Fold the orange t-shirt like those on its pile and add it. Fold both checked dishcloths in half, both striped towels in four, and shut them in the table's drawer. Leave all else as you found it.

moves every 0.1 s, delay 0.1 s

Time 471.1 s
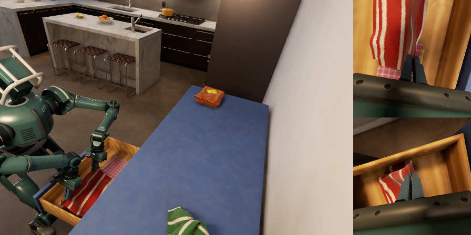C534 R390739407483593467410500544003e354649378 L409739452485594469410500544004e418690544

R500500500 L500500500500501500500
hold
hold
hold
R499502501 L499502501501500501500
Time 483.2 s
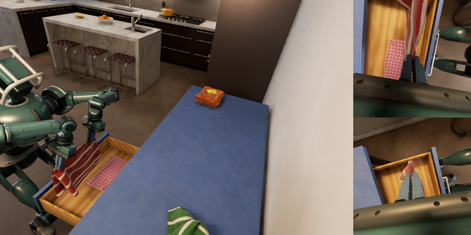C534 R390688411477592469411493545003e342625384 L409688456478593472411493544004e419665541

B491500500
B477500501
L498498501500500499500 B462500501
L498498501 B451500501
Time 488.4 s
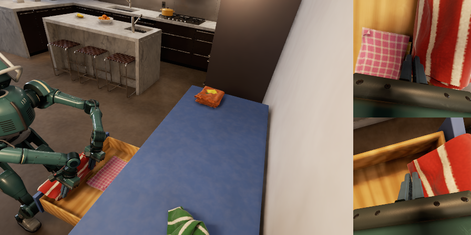C534 R383743414473592470411488544003e334661404 L402743459474593474411488544005e385691542

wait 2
R500499499
hold
L501500499
hold
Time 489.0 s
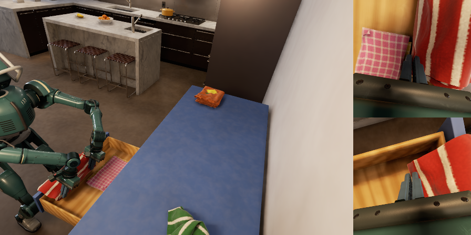C534 R383742414473592470411488544003e334661404 L402743459474593474411488544005e385690542

L500499500
hold
R502501499 L502501500
R505504498500500499500 L505504499500500499500
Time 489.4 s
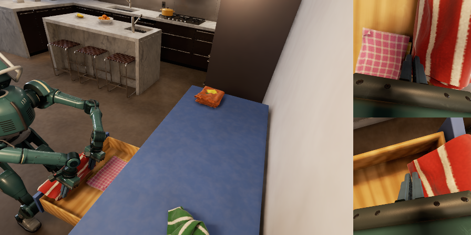C534 R383742413473592470411488544003e334661404 L402742459474593474411488544005e385690541

R507507497499500498500 L507508497499500497500
R510509496499500497500 L510510496499500496500
R513510495498500496500e504513503 L513510495498500496500
R516510494498500495500e503515502 L516509494498500496500
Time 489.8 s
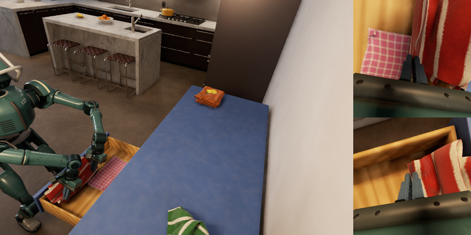C534 R387746412476592469411492544003e335663405 L406746457478594472411492544004e385691540

R518509493498500495500e503516503 L518508494498500495500
R519507493498500494500 L519507493498500494500
R519506493498500493500 L520505493498500493500
R520505492497500493500 L521504493498500493500
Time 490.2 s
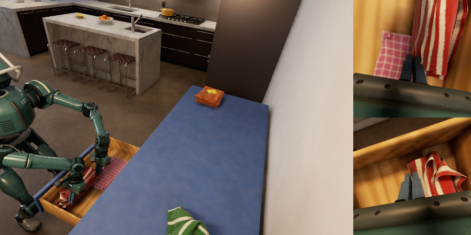C534 R395749409484593466410501544003e336670407 L414749454485594469410501544005e384692536

R521504491497500493500 L521503492497500493500
R520504492497500493500 L521504493497500493500
R520504493497500493500 L520504493498500493500
R520504492498500494500 L519504493498500493500
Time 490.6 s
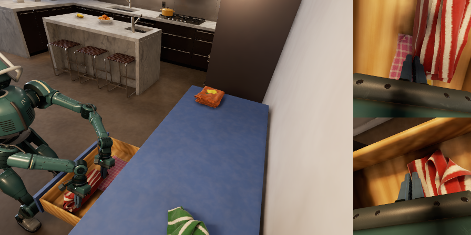C534 R404751405494592462411512544003e338673410 L423751450495594465411512544005e383692532

R518504493498500494500 L518503493498500493500
R515503494497500494500 L516503495498500494500
R512502495498500495500 L513503496498500495500
R510502496499500496500 L510502496498500496500
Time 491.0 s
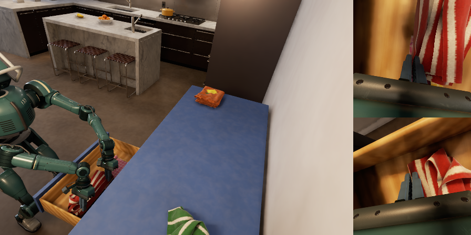C534 R411753402501591459412521544003e340677414 L430753447503592462413521544005e382693527

R507501497499500497500e501506502 L506501497
Re501504500
hold
hold
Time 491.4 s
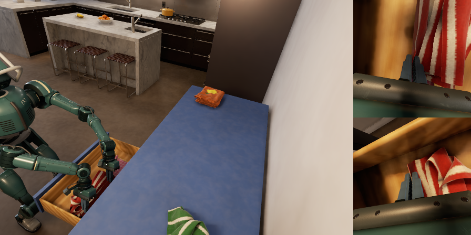C534 R413753401504591458413524543003e340679416 L432753446506592461413524543005e381693525

R500500500
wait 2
R498495501500500501500 L499495501
R496488501 L497489502501500501500
R495482502501500502500 L495482502501500502500
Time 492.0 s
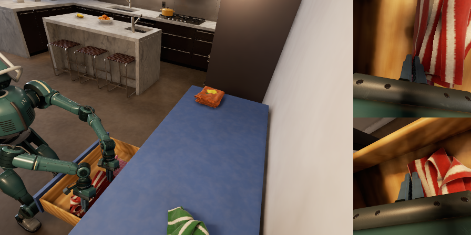C534 R413751401504591458413524543003e340679415 L432752446506592461413524543005e382693526

R494478502501500503500 L493478502501500503500
R492474503501500503500 L492474503501500503500
R491471504502500503500 L491471503501500504500
R490469504502500504500 L490469504502500504500
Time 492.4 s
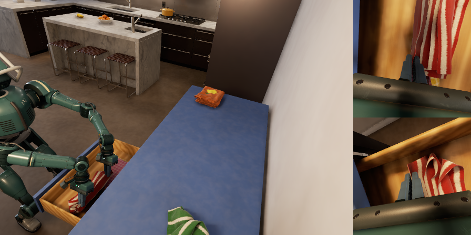C534 R410741403500591459412520544003e339671412 L428741448502593463412519544004e383688529

R490468504501500505500 L489469504502500504500
R490468504501500504500 L489468504501500504500
R490468504502500504500 L490468504501500504500
R490469504502500504500 L491468503502500504500
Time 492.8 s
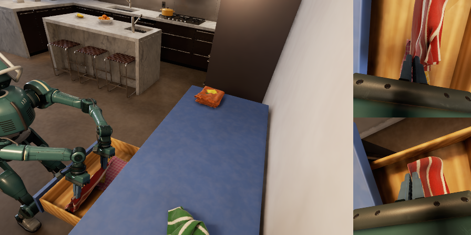C534 R405727404495592462411513544003e336662409 L424727450496593465411513544004e385682532

R491469503501500504500 L491468503502500505500
R491468503501500504500 L491468503501500504500
R493467503502500504500 L492468503501500504500
R494468502502500504500 L493468502501500503500
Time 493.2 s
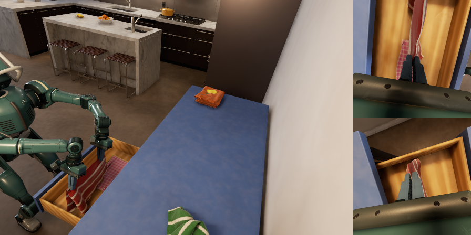C534 R401713406489593464410507544003e334655408 L420713451491594467411507544004e385675532

R494470502501500503500 L494469501501500503500
R495472502500500503500 L495472502501500503500
R496476501500501503500 L497477502501500503500
R498482501501501502500 L498482501501500502500
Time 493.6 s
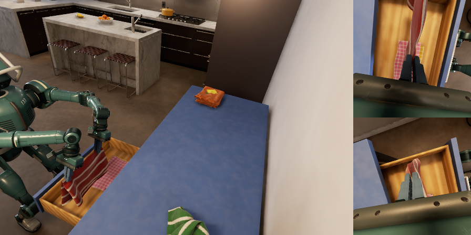C534 R399700407485593465410502544003e333649409 L417700452486594468410502544004e385668530

R498486500501500501500 L498487500501500501500
R499492500 L499492500
hold
R500501501
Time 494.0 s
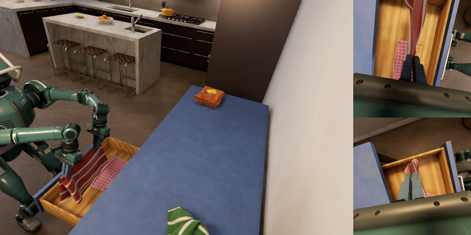C534 R398695407484593467411500545003e333647411 L417695452485594469410500544004e384665529

hold
hold
hold
hold
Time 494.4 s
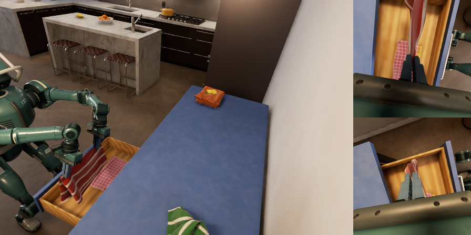C534 R398695407484593466410500545003e333647411 L417695452485594469410500544004e384665529

hold
hold
hold
hold
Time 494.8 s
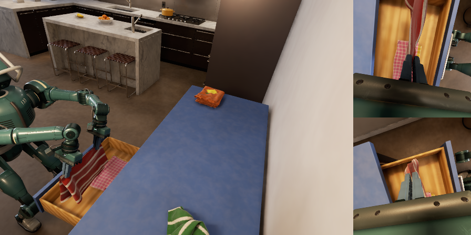C534 R398695407484593466410500545003e333647411 L417695452485594469410500544004e384665529

hold
hold
hold
hold
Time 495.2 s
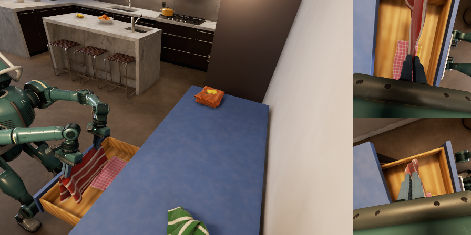C534 R398695407484593466410500545003e333647411 L417695452485594469410500544004e384665529

hold
hold
hold
hold
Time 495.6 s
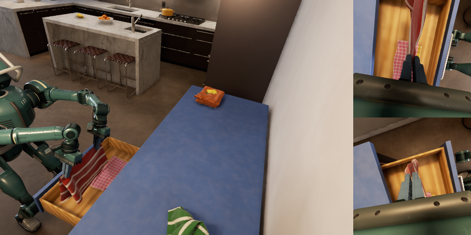C534 R398695407484593466410500545003e333647411 L417695452485594469410500544004e384665529

hold
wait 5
B503500500
B513500499
B527500498
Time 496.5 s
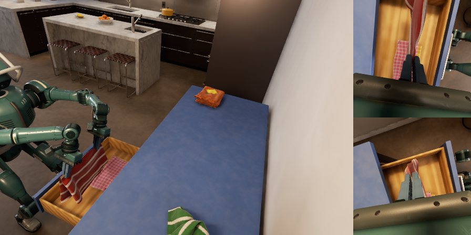C534 R398695407484593466410500545003e333647411 L417695452485594469410500544004e385665528

B540500497
B546499497
B543499497
B532500497
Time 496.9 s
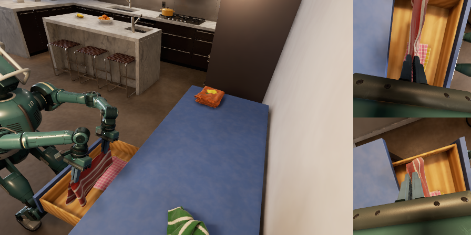C534 R412695400483593467411500545003e347647404 L431695445485594470411500545004e399665522

B515500499
hold
hold
hold
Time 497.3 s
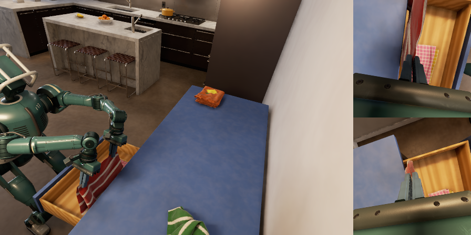C534 R420695396483593467411500546003e355647401 L439695441484594470411500545004e407665518

hold
hold
hold
hold
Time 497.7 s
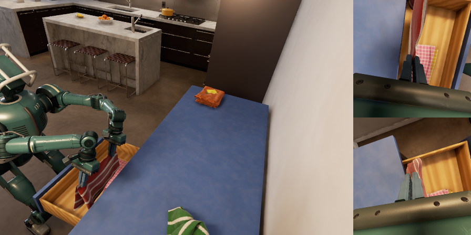C534 R419695397483593467411500546003e354647401 L439695441485594470411500545004e407665518

hold
R501506500500500499500 L500506500500500499500
R501512501499500498500 L501512501499500498500
R502518501499500497500 L502518502499500497500
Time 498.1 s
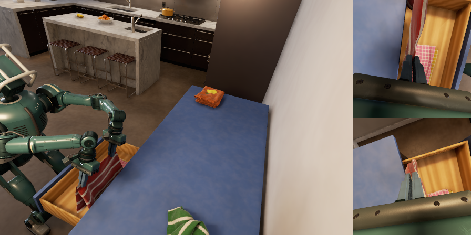C534 R420696397484593467411501546003e354647400 L439696441485594470411501545004e407665518

R503521501499500496500 L502521502499500496500
R503523500498499496500 L502523501498500496500
R503524501498499496500 L502523501498499496500
R503524501499500496500 L503524502498499496500
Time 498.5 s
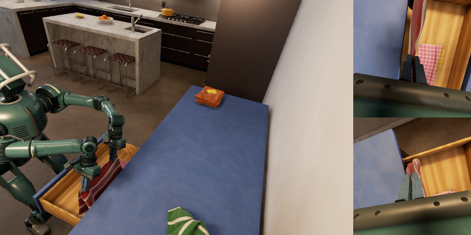C534 R421705397489593464411506545003e354650397 L440705442490594467411507545004e409670523

R503522501499500496500 L502522502498500496500
R502518501499500497500 L502518501499500497500
R501513501499500497500 L501513501499500498500
R501507500 L501507501
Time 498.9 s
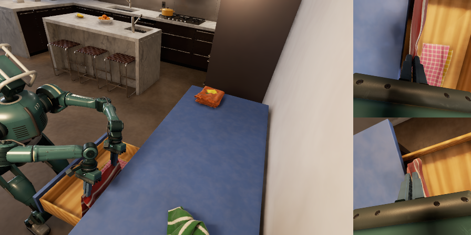C534 R422715397494592462411512544003e354653395 L441714442496594465411513544004e409676528

hold
R500500500
L499500500
hold
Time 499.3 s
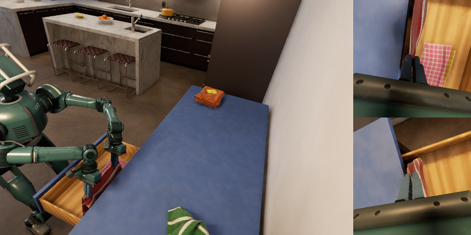C534 R422716397495592462411514544003e354654395 L441716443497593464411514544004e409677529

L500500500
hold
hold
R499500500
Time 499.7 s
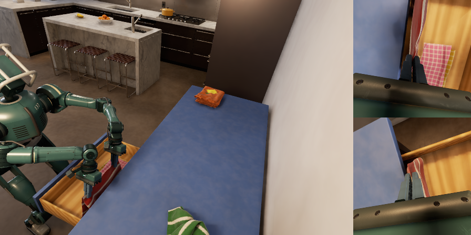C534 R422716397495592462411514544003e354654395 L441716443496593464411514544004e409677529

hold
hold
hold
hold
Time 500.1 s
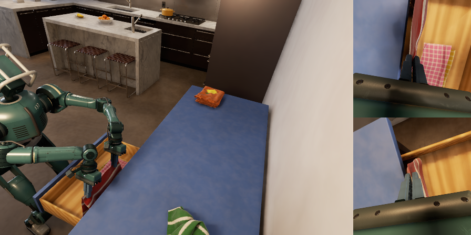C534 R422716398495592462411514544003e354654395 L441716443496593464411514544004e409677529

hold
hold
hold
hold
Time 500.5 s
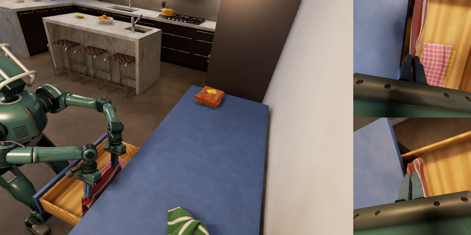C534 R422716398495592462411514544003e354653395 L441716443496593464411514544004e409677529

hold
hold
hold
R489502504500500501500 L489503504501500500500
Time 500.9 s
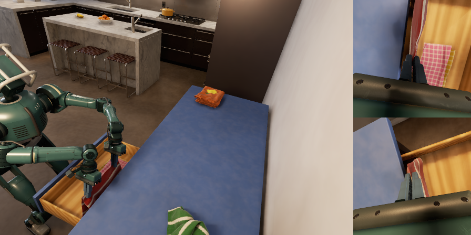C534 R422716398495592462411514544003e354654395 L441716443496593464411514544004e409677529

R477506509500500502500 L478507508501500501500
R468512512501500502500 L468513512501500503500
R462519514501500503500 L462519514501500504500
R460526515501500504500 L460526515501500503500
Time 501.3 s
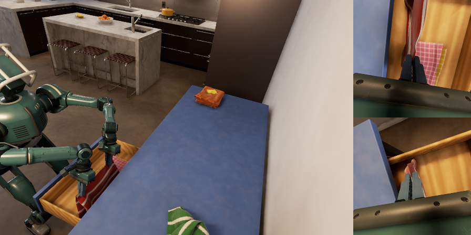C534 R411721402493593463411511544003e350652390 L430721447494594466411511544004e410679535

R461532515502500504500 L461532515501500503500
R464537514502500504500 L464537514502500505500
R467539513502500505500e501512496 L467539512502500505500
R471540511502500506500 L471540510502500506500
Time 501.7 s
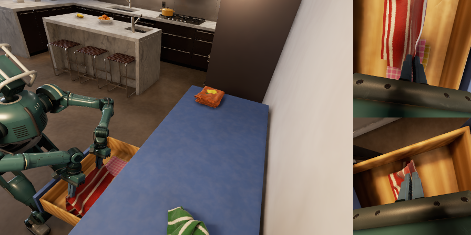C534 R395735409488593465410505544003e347655384 L414735454489594468411505544004e408686545

R475540510502500506500 L475540509502500506500
R482534507502500506500 L482534507502500505500
R488525504502500505500 L488525505501500504500
R495514502 L494514502501500503500
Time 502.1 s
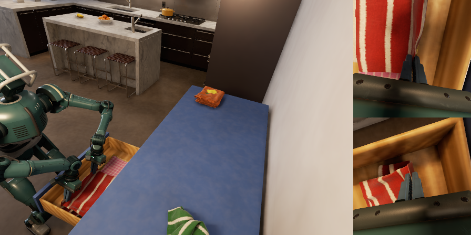C534 R385751413480592467410496544003e349662384 L404751458482594471410496544004e406695548

hold
R500500500 L500500500
hold
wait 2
R500500500500500500506 L500500500500500500505
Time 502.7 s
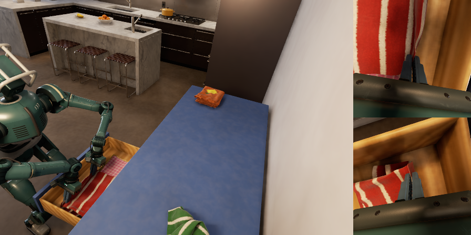C534 R384754413479592468410495544003e349665384 L403754458480594471410494544004e406696548

R498500501 L499500501
R496500501500500501512 L497500501500500501513
R496500501501500502500 L496500501
R496500502501500502510 L496500501501500502511
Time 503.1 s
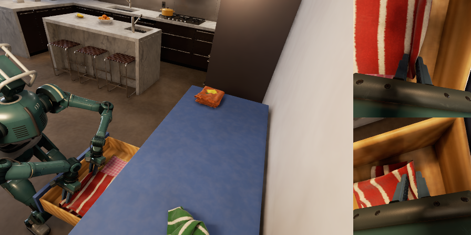C534 R383754413478592468411494544019e349665384 L403754458479594471411494544019e406697549

R496500502 L496500502
R496500502500500501500 L496500502
L497500501500500501500
R499499500501500501500 L498499500
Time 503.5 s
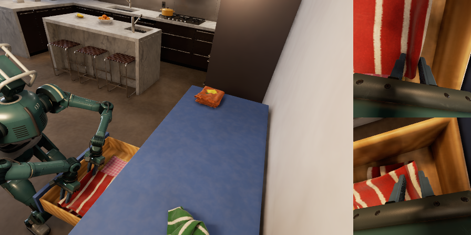C534 R382754414476592469411492544028e349665384 L401754459478594472411492544029e406697549

R497497501501500502500 L497497501501501502500
R495494502501500503500 L495494502501500503500
R494493502501500503500 L494493502501500503500
R494493502501500503500 L494493502502500503500
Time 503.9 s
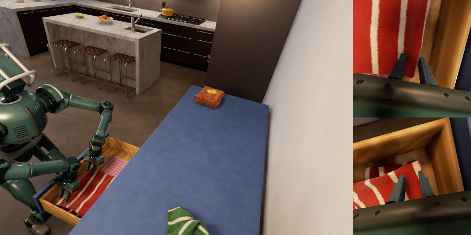C534 R380752415473592471411488544028e349665384 L399752460475593473411488544029e406696549

R494493502502500504500 L494493502502500504500
R494494502502500504500 L494494502501500504500
R496496501 L497497501
hold
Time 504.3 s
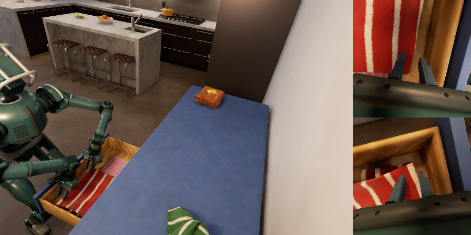C534 R378749416469591473412483544028e348664383 L397749461470592476412483544029e406696549

hold
L500500500
hold
hold
L499500500
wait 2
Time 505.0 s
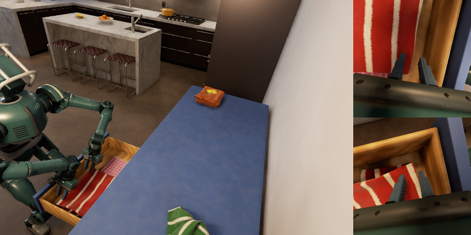C534 R378749416469591473412483544028e348663383 L396749461470592476412483544029e406695549

hold
R501490500499500499500 L501490500
R502479500 L502479500500500499500
R504468499499500498500 L504468499499500497500
R506462497499500497500 L506462497499500497500
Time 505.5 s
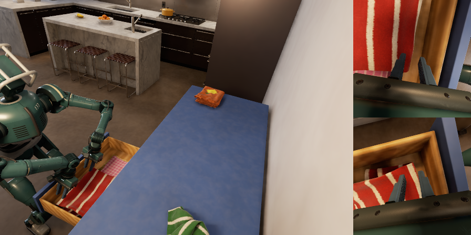C534 R378744416470591472412484544028e347661382 L397745461470592475412483544029e406693549

R509460496499500496500 L509459496499500496500
R511461496499500496500 L510460496498500496500
R513461496498500496500 L513461495498500496500e504477496
R514462495498500496500 L515463495498500495500
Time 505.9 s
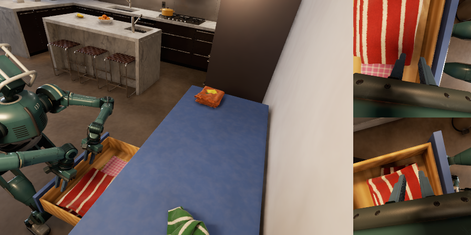C534 R382727414475592471411490544028e343651381 L400727459476593473411490544029e408686549

R513469495498500496500 L513469495499500496500
R510478495499500497500 L510477496499500497500
R506488497 L506488498
hold
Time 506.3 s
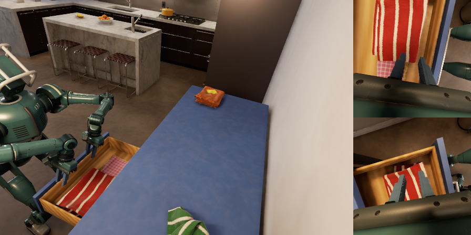C534 R387714412480593468410496544028e341645382 L406713457481594471410496544029e409678546

hold
hold
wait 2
R500501501
hold
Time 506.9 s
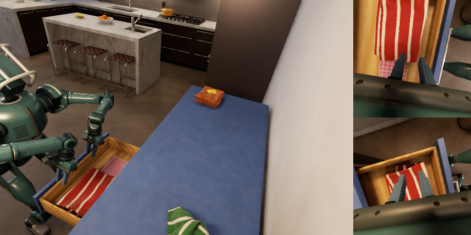C534 R387713412480593468410496544028e341645382 L406713457482594471410496544029e409677546

hold
hold
R503498498500497499500 L501499500500501499500
R506495496500494499497 L501498500499502497500
R508492494500492499500 L500497500498502496500
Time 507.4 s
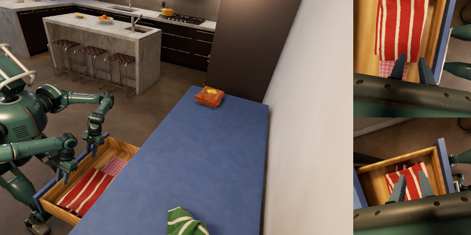C534 R388712411481593468410496543028e341645382 L406713457482594471411497545029e409677546

R510491493500490500500 L500496501498502495500
R512491492500488500500 L501495502498503494500
R514490491500486499500 L500495502498504494500
R517489489500484499500 L500495501498504493500
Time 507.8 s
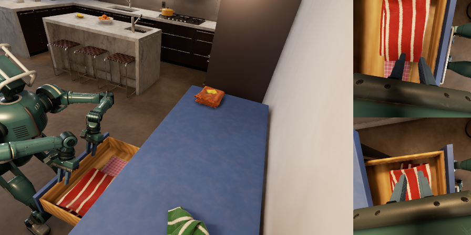C534 R392709408486593465404497528025e340644382 L407711457488594468413505548029e409676548

R519488488500483499495 L500494501497504492500
R520489488500482498500e497496499 L501493502497505491500
R521491488500481498497e497496499 L501493502497505491503
R522492486500481499500 L500493501497505491500
